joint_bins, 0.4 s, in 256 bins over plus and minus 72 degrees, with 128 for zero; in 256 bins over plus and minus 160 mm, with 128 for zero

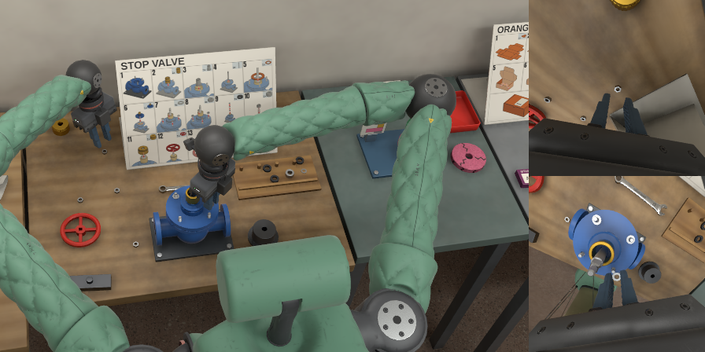R joints 105 34 -96 128 -80 85 56, 546 -15 963, 1 -1 -100, 60 -80 1, 14. L joints 98 34 -109 78 -69 80 -107, 899 190 834, -17 -12 -98, 56 -83 0, 25. Torso joints 552. Base. Camera -459 309 2437, 56 -25 -79, -29 -95 10

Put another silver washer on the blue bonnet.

126 127 127 129 126 127 133 21 128 128 128 128 128 128 128 58 128 128 128 128
